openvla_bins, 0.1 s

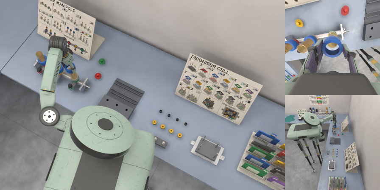R -410 -158 1775, 2 40 92, 76 60 -27, 55. Base. Camera 1771, -2 -40 -92

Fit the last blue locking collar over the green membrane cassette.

128 129 129 128 128 128 96 128 128 128
